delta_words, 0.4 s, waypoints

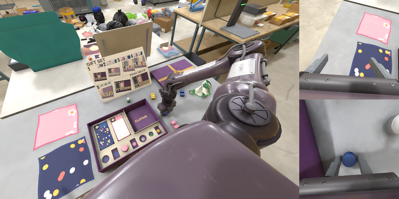R 108 682 393, 0 100 0, 87 0 49, 44. L -538 461 -70, -42 77 48, 75 0 66, 110. Base. Head -41 53. Camera 699, 0 80 60, 100 0 0

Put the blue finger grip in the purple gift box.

R right 0 tipaway 0 close 2 L right 0
